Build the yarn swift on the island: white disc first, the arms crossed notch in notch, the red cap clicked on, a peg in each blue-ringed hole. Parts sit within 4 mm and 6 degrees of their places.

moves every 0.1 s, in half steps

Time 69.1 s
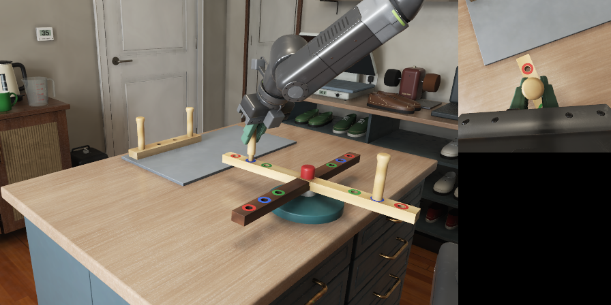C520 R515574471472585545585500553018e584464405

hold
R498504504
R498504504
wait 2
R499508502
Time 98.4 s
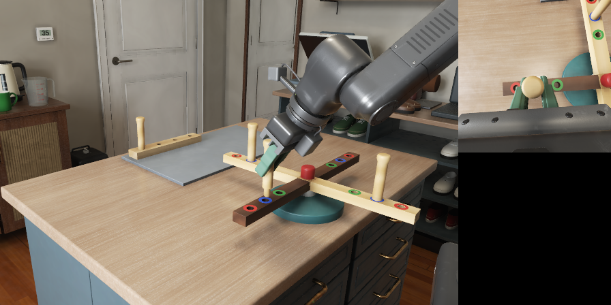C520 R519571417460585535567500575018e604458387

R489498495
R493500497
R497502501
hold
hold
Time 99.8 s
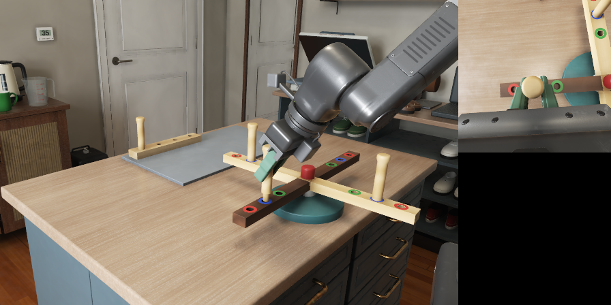C520 R519574418460585535567500575018e601458388

hold
hold
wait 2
R498500504
R498498504
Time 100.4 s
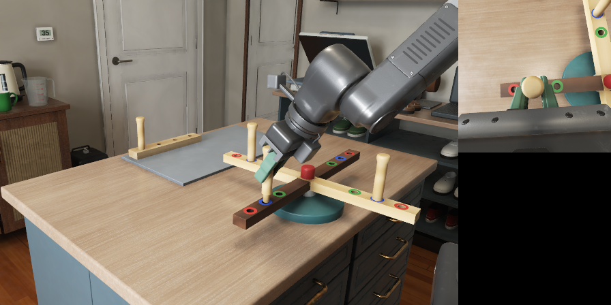C520 R519574419460585535567500575018e601458388

R499498502
R501498503
R500498504
R498492504
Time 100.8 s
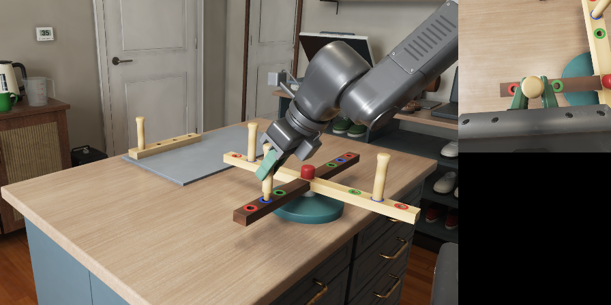C520 R519573418460585535567500575018e602458388

R498486504
hold
R498498504
hold
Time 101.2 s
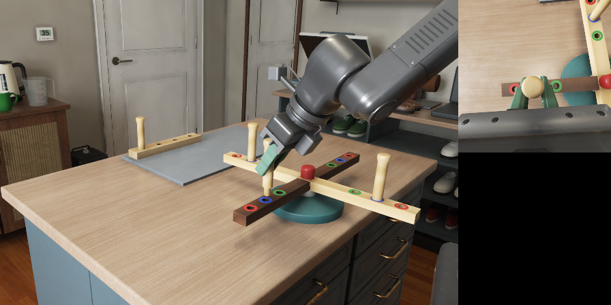C520 R519571419460585535567500575018e604458387

hold
R511500510
R522498515
R516500512
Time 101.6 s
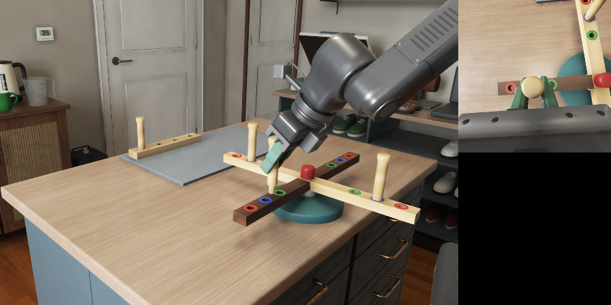C520 R522570420460585535567500575018e606457387

hold
hold
hold
hold
R489504499
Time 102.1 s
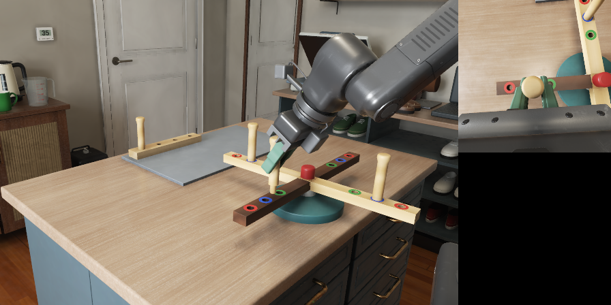C520 R522570420460585535567500575018e607457388

R480508495
R481512493
R488514497
R493510501
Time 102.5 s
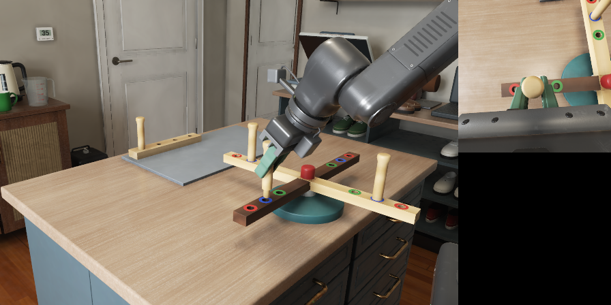C520 R519572418461585535567500575018e603458387

R496504503
hold
hold
R498504504
R498506504
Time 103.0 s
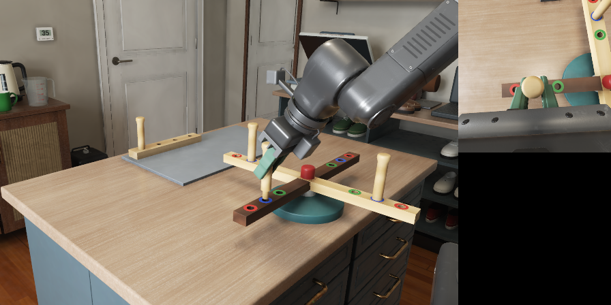C520 R518572418460585535567500575018e602458387

R499508502
R499508502
R498508504
hold
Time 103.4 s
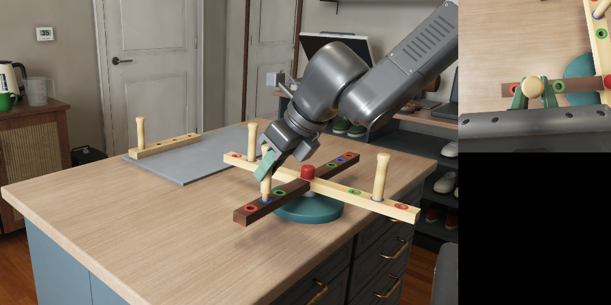C520 R518573418460585535567500575018e601458388

R500506504
R501508503
hold
R498504504
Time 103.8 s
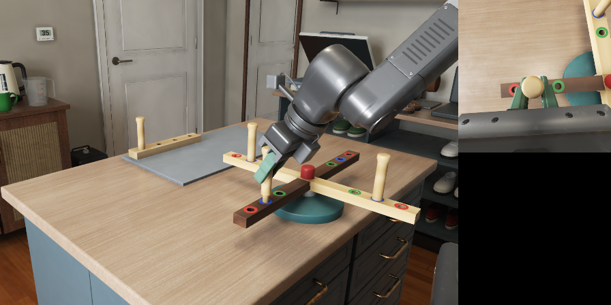C520 R518574418460585535567500575018e600458388

hold
hold
hold
R499508502
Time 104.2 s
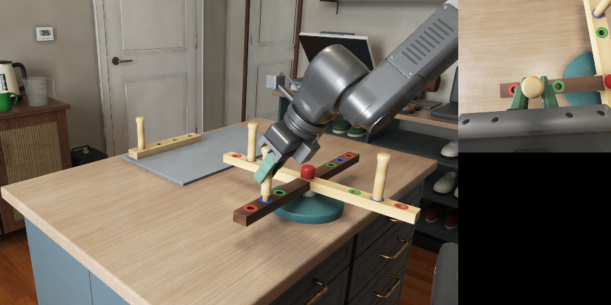C520 R518574418460585535567500575018e600458388

R502514501
R503518499
R502516501
R501510503
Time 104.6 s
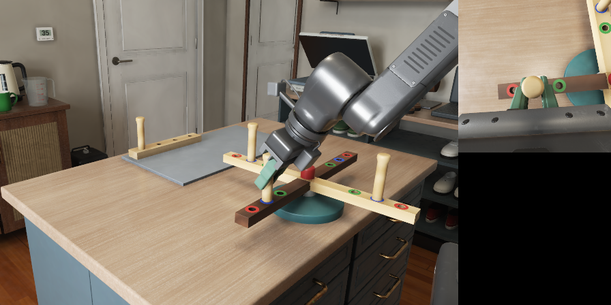C520 R519577418460585535567500575018e598459388

R499506502
hold
hold
R498502504500500500510
R498502504500500500504
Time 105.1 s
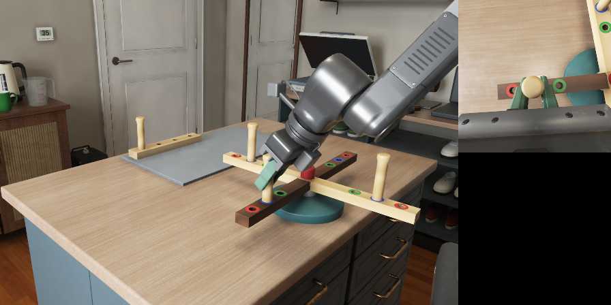C520 R519577417460585535567500575018e598459388

hold
hold
R500504504498500499518
hold
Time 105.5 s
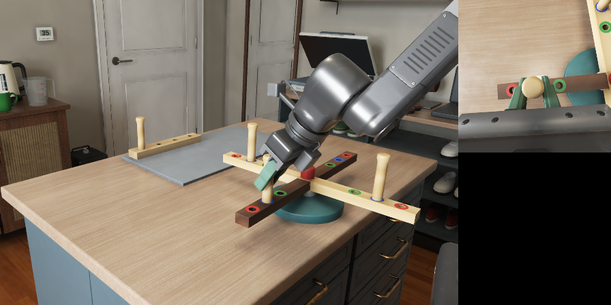C520 R519577418461585535567500575022e598459388

R498502504
hold
R498498504
R498472504
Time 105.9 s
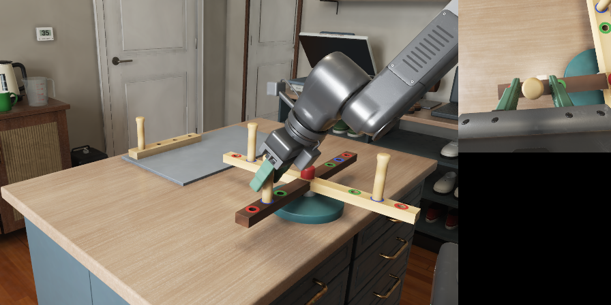C520 R519577418461585535567500575046e598459388

R497442507
R485426522
R469428541500502500492
R450450562500506500500
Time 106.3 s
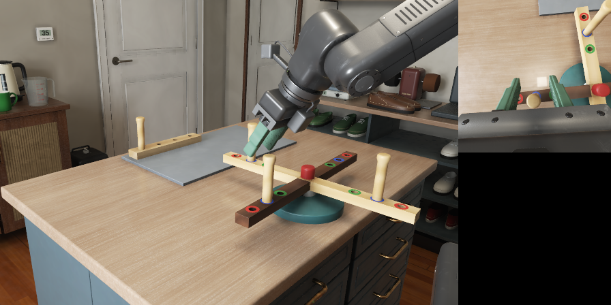C520 R514561423461585535567501574046e608457387

R438476579500508500500
R431494587501508498500
R431502587502506501500
R433508588502506501500
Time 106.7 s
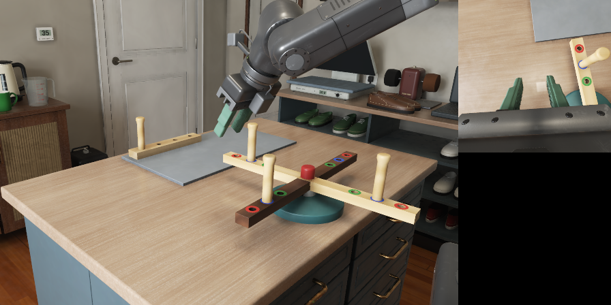C520 R500559441463585537571500570038e594460392

R433510588502506501500
R432512585500506500500
R432514585500506500500
R434518586502504501500
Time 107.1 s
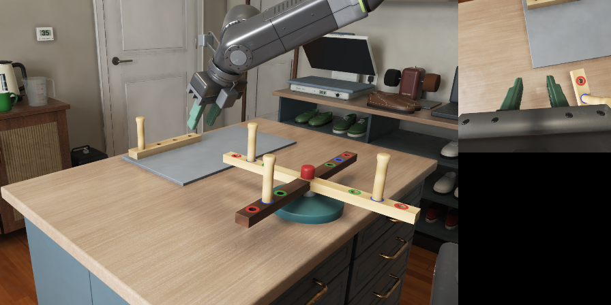C520 R487561457465585538574500567038e577466400

R434520586502504501500
R432520585
R432522585500504500500
R433524583
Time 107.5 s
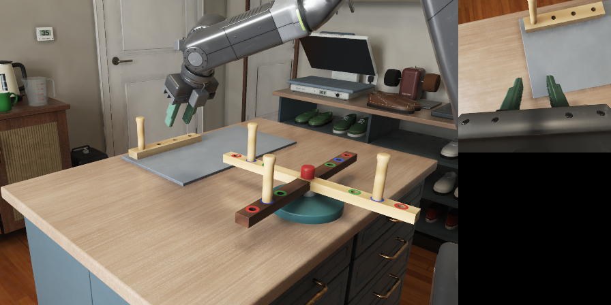C520 R471566478466585540576500565038e562477411

R435526584
R435528584502502501500
R433530583
R434530581
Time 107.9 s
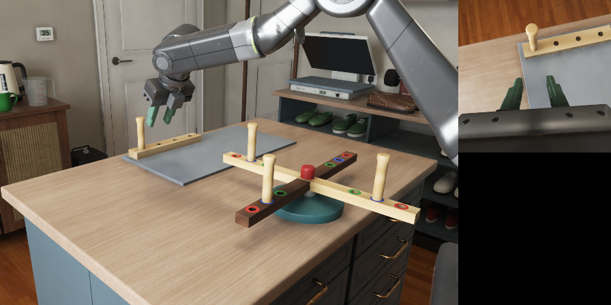C520 R456571496466585540577500564038e548492422

R437528581
R446524567
R459518553
R477510529
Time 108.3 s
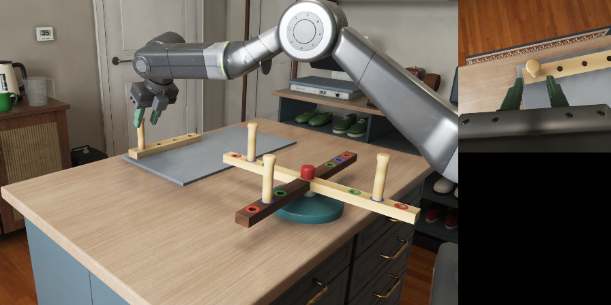C520 R446576508466585540577500564038e538510431

R492504512
hold
hold
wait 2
R498506504
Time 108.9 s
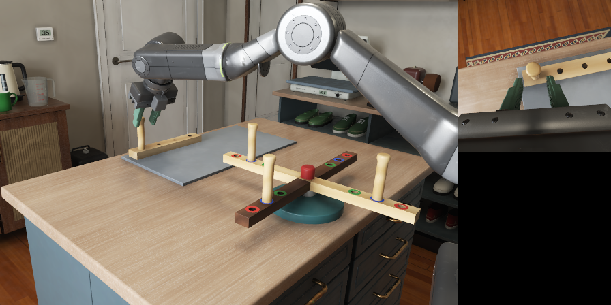C520 R446575509466585541577500564038e537512431

R496506503
hold
hold
hold
